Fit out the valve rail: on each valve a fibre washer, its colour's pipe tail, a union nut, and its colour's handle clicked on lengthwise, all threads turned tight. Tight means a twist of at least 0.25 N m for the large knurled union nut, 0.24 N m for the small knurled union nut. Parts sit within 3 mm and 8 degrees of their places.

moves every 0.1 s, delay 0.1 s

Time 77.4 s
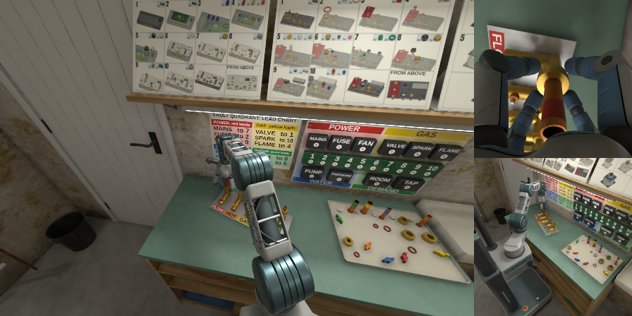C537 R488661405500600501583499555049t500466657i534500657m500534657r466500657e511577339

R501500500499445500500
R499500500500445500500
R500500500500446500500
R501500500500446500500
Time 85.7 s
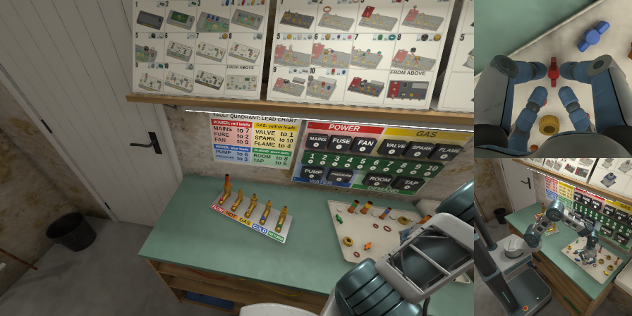C537 R668672326500600500490500599030t500476657i524500657m500524657r476500657e615566299

R499506500
R499511500
R499514500
R500513500
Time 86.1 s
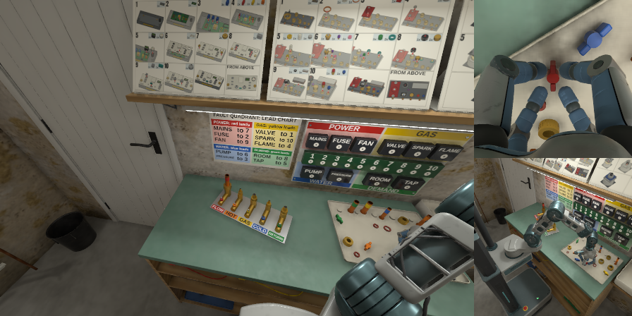C537 R668675326500600500490500599030t500476657i524500657m500524657r476500657e616566300

R499508500
hold
R500500500
R500500500t500505500i495500500m500496500r505500500
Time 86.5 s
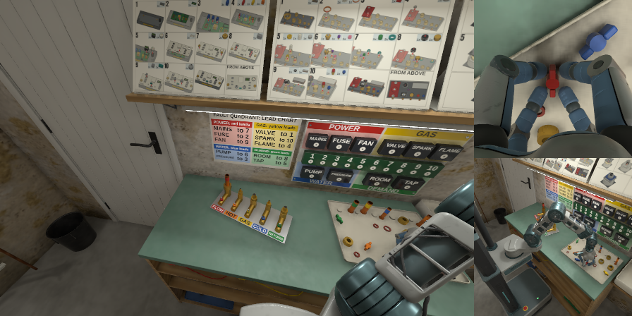C537 R668677326500600500490500600030t500476657i524500657m500524657r476500657e617568301

hold
Rt500505500i495500500m500495500r505500500
Rt500505500i495500500m500495500r505500500
Rt500505500i495500500m500495500r505500500
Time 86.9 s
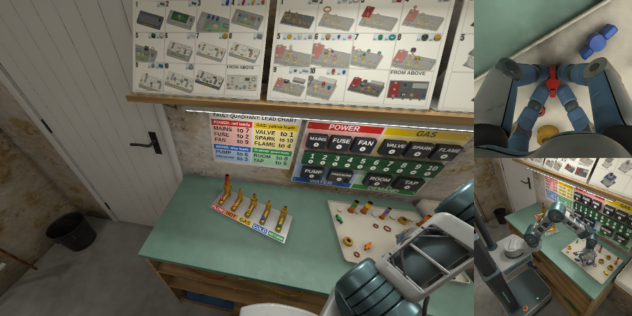C537 R668677326500600500490500600020t500481658i520500657m500520657r481500657e617568301

Rt500505500i495500500m500495500r505500500
Rt500503498i496500498m500496498r504500498
Rt500508495i488500493m500488493r512500493
Rt500513492i480500488m500480488r520500488
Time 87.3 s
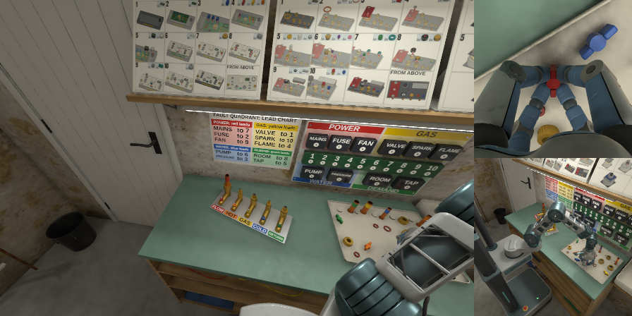C537 R668677326500600500490500600016t500483658i518500658m500518658r483500658e617568301

Rt500514492i478500487m500478487r522500487
Ri479500488m500479488
Ri480500488
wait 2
R500492500
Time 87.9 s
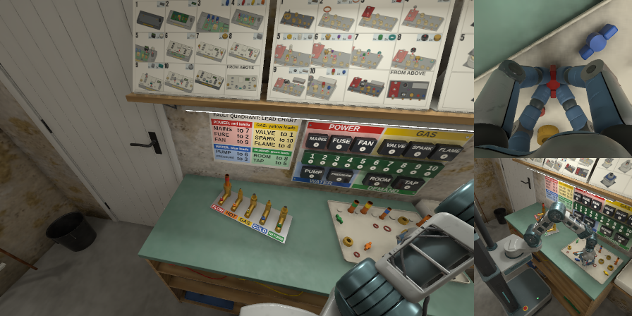C537 R668677326500600500490500600013t500485656i516500657m500516657r484500657e617568301

R498483501
R490472503500499500500
R478468506
R464476510500499500500
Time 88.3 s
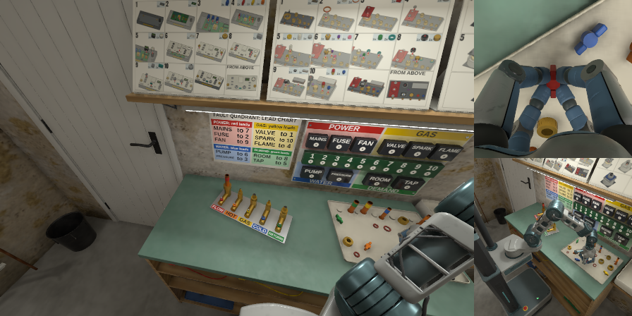C537 R666671327500600500490500599013t500485656i516500657m500516657r484500657e613565299

R453488512500498500500
R448495514
R447497514500498501500
R447498514
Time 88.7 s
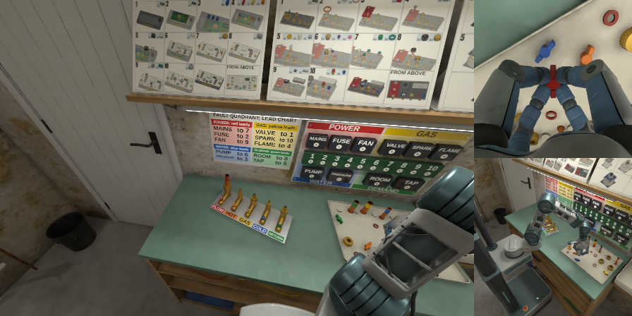C537 R648664331501600500488500599013t500485656i516500657m500516657r484500657e598558299

R447498514500498501500
R446498514
R447497514499498501500
R447497514499498501500
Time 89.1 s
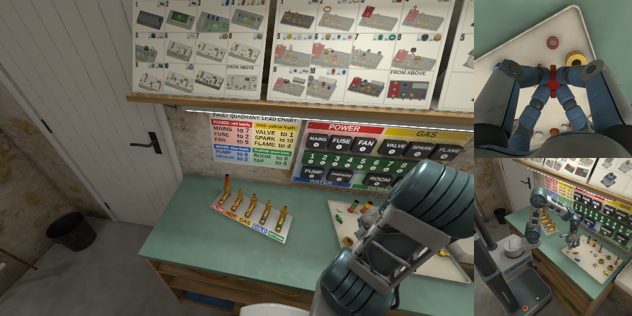C537 R625663337501600501485499599013t500485656i516500657m500516657r484500657e582554298

R447498514500498501500
R447498514500498500500
R447497514500498500500e468498499
R447497515e470499500
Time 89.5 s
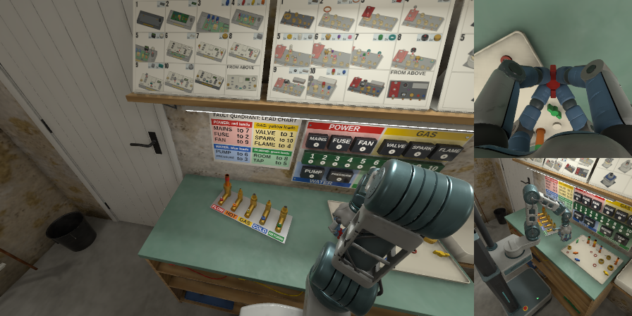C537 R603662343501600500482500598013t500485656i516500657m500516657r484500657e569552297

R447498514500498501500e473500499
R447498514
R447497514500498501500
R447497514500498500500
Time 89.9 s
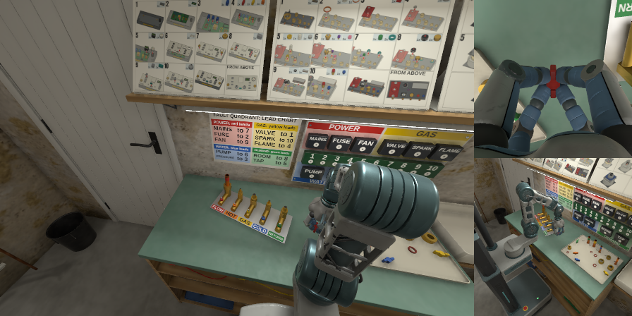C537 R580661349500600500480500598012t500485656i516500656m500516657r484500657e556552296

R447498514500498500500
R447498514500498501500
R447498514500498501500
R447498514500498501500
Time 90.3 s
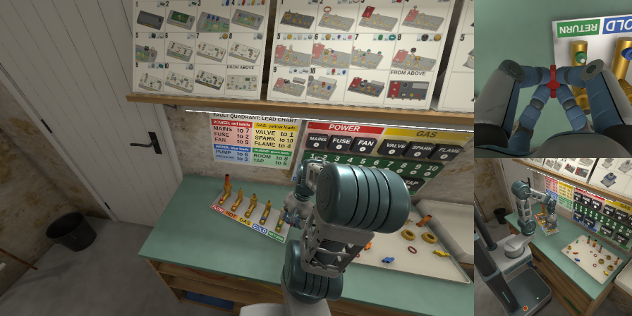C537 R558660354500600500478500597012t500485656i516500656m500516657r484500657e547552297

R447498514
R447497514500498500500
R447497514
R447497514500498501500
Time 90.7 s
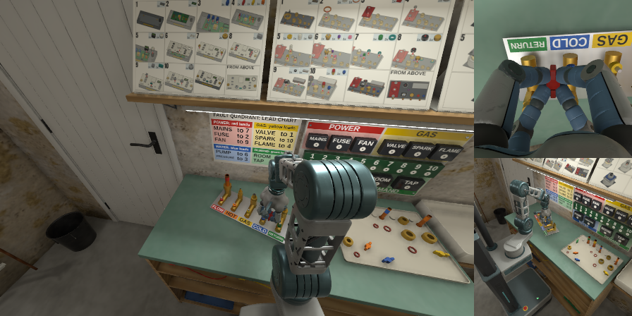C537 R538659359500600500476500597012t500485656i516500656m500516657r484500657e539553301

R447498515501498501500
R447498515501498500500
R447498515500498500500
R449498518500498501500
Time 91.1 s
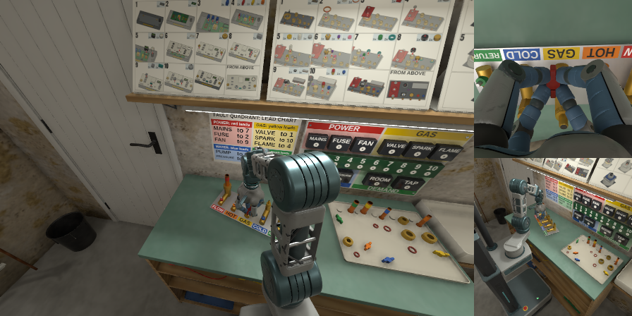C537 R512658366501600500473500596012t500485656i516500656m500516657r484500657e529554307

R453497524t500510495i483500491m500483490r518500490
R458497532501499501500t500511494i481500489m500480488r520500488
R463499538t500512494i480500489m500479488r521500488
R471503541r521500487
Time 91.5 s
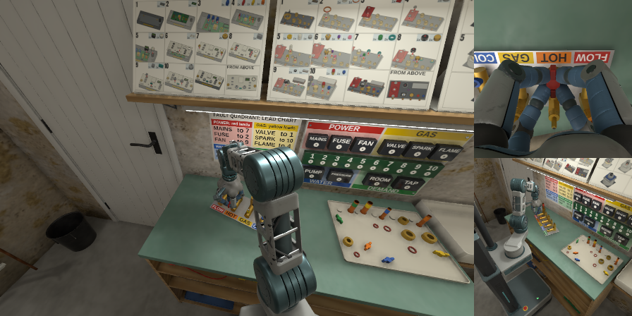C537 R492657376500600499471501596013t500485656i516500657m500516656r484500657e518559317

R478508539
R487513526
R495515512
R500510503
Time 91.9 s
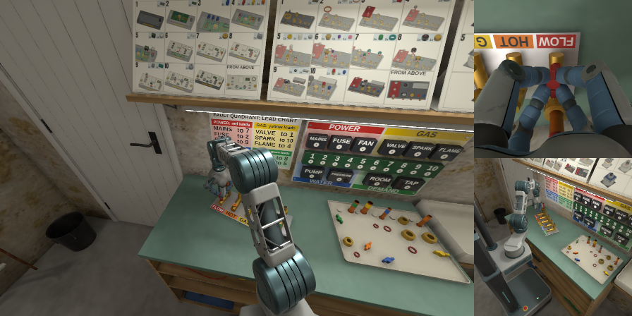C537 R482660390500600499471501596012t500485657i516500657m500516656r485500657e511569330

Rt500510495i483500491m500483490r518500490
Rt500508496i486500493m500486492r514500492
hold
R501501500
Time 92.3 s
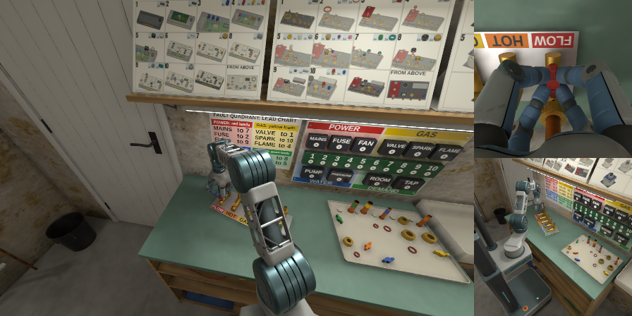C537 R481663391500600500471500596013t500485657i516500657m500516656r484500657e510570331

R501505500r515500492
R500509499
R500510499
R500509499
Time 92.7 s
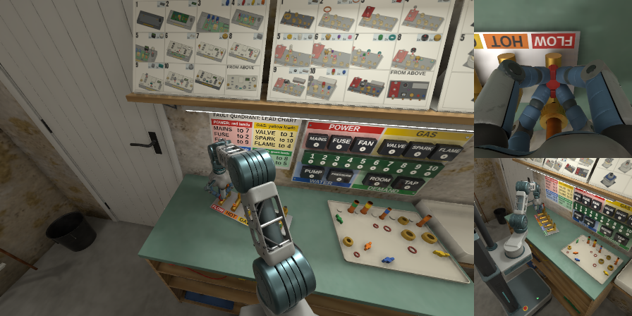C537 R482665391500600500471500596013t500484657i516500657m500516656r484500657e510570331

R500506500
hold
hold
hold
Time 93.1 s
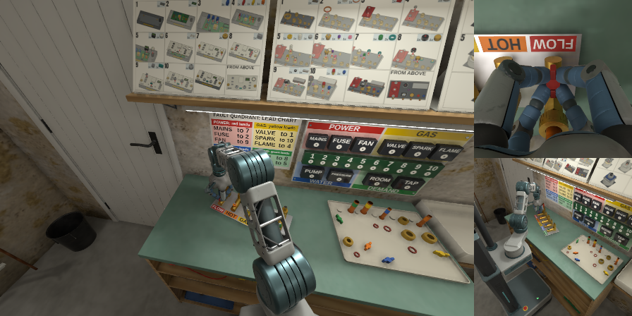C537 R482667391500600500471500596013t500484657i516500657m500516656r484500657e510571332

R501503500
R501506500
R501508500
R501509500t500510496i484499491m500484492r517499491
R501506500t500511494i482499489m500482490r519499489
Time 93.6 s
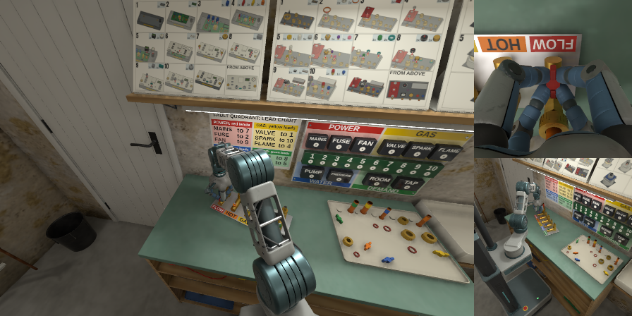C537 R481668391499600500471499596013t500484657i516500657m500516656r484500657e510571333

R501502500t500512494i480499488m500480489r521499488
R501499500r521499488
R501497500i480499489r521499488
R501496500i480499489r521499488
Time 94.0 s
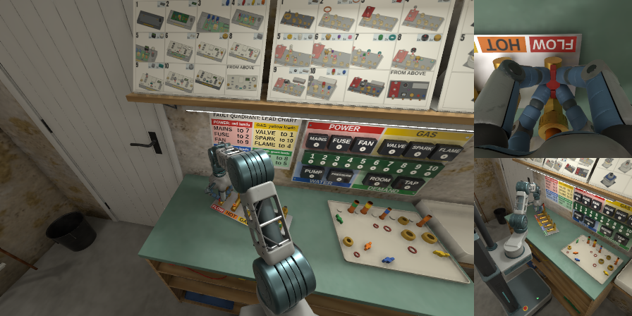C537 R482668391500600500470500596012t500485656i516500656m500516656r485500656e510571332

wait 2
R501498500
R501500500t500509495i484499491m500484491r516499491
Rt500503499i495500498m500495498r505500498
Rt500499500i501500500m500501500r499500500
Rt500497500i503500500m500503500r497500500
Rt500495500i505500500m500505500r495500500
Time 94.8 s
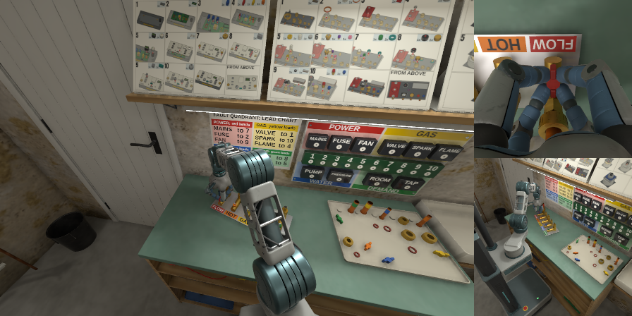C537 R482668391500600500471500596016t500483657i518500657m500518657r483500657e510571332

Rt500493500i507500500m500507500r493500500
Ri507500500m500508500
Ri504500500m500504500
Ri501500500
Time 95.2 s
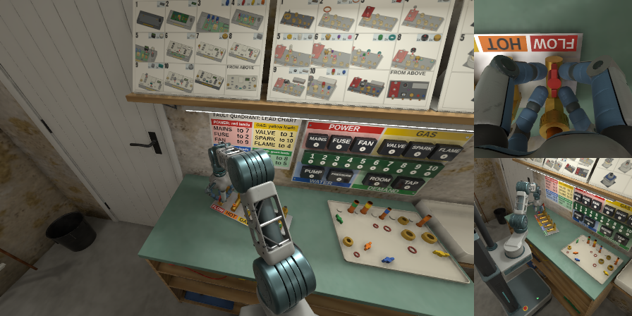C537 R482668391500600500471500596030t500476657i525500657m500525657r477500657e510571332

Rm500499501
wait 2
R500492500
R501481500
R503467499
R508458498t500504501i496500501m500494500r504500501
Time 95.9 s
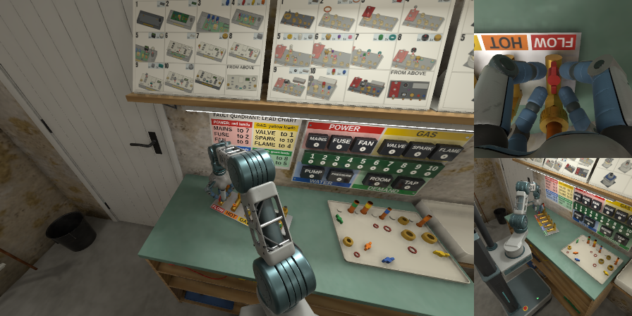C537 R482664391500600500471500596030t500476657i525500657m500525658r476500657e511570331

R518454497
R528456495499499499500t500504500i496500500r504500500
R540466493t500501499i498500499m500498499r502500499
R548479491500499500500t500505498i492500497m500493497r508500497
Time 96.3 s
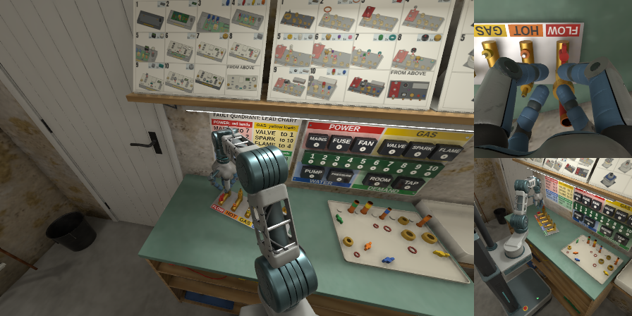C537 R489646390500600500470500595021t500479658i521500658m500520658r479500658e516563325

R553491490t500503500i497500500m500498500r503500500
R555499490499499500500t500504498i493500497m500492497r507500497
R555504490t500509496i487500493m500486493r513500493e522492488
R555506490t500501500i498500499m500498499r502500499
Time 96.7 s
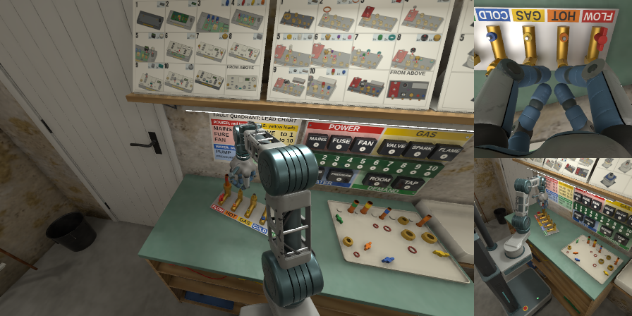C537 R507640387499600501469499595014t500483657i517500656m500516657r484500656e528558318

R554506490500499499500t500503499i494500498m500495497r506500498
R555506490t500502499r505500498
R555507490t500496502i505500503m500506503r495500503
R555507490499499500500
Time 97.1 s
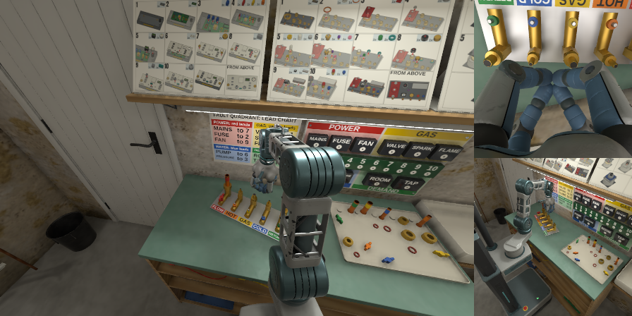C537 R533643382500600500468499595005t500487655i511500654m500511654r489500654e538555313

R555506490
R555506490500499500500
R554506490
R554506490500499499500
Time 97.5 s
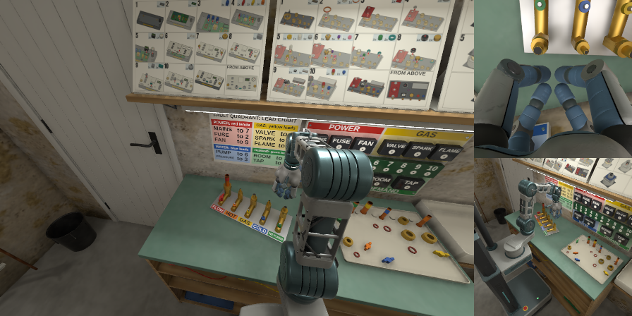C537 R556646378499600500466500594015t500483657i517500657m500517657r483500657e548554311

R554507490
R554507490
R555506490
R555506490500499500500
